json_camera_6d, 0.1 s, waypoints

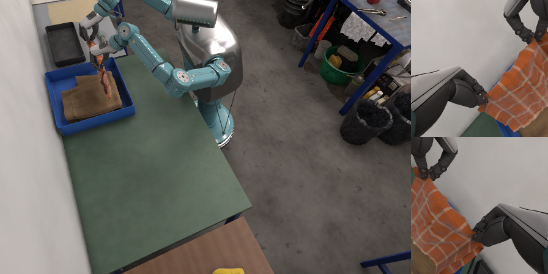R -552 -459 1255, -32 60 74, -73 34 -59, 0, tips 14 39 125, 21 50 125, 4 48 126. L -471 -314 1171, -32 60 74, 90 -4 43, 0, tips 16 -39 126, 21 -52 126, 4 -48 126. Base. Camera 1977, 8 -53 -84
{"right": {"position": [-0.552, -0.459, 1.255], "rotation": [0.602, 0.726, -0.331, -0.732, 0.338, -0.591], "gripper": 0.000, "thumb": [0.014, 0.039, 0.125], "index": [0.021, 0.050, 0.125], "middle": [0.004, 0.048, 0.126]}, "left": {"position": [-0.471, -0.314, 1.171], "rotation": [-0.281, -0.802, 0.527, 0.904, -0.037, 0.426], "gripper": 0.000, "thumb": [0.016, -0.039, 0.126], "index": [0.021, -0.052, 0.126], "middle": [0.004, -0.048, 0.126]}, "base": [0.000, 0.000, 0.000]}

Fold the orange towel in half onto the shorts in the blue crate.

{"right": {"position": [-0.583, -0.446, 1.245], "rotation": [0.593, 0.738, -0.321, -0.708, 0.289, -0.644], "gripper": 0.001, "thumb": [0.019, 0.073, 0.108], "index": [0.018, 0.029, 0.114], "middle": [0.006, 0.035, 0.118]}, "left": {"position": [-0.502, -0.301, 1.162], "rotation": [-0.286, -0.793, 0.537, 0.878, 0.008, 0.479], "gripper": 0.000, "thumb": [0.020, -0.075, 0.108], "index": [0.019, -0.030, 0.115], "middle": [0.005, -0.036, 0.119]}, "base": [0.000, -0.001, 0.000]}
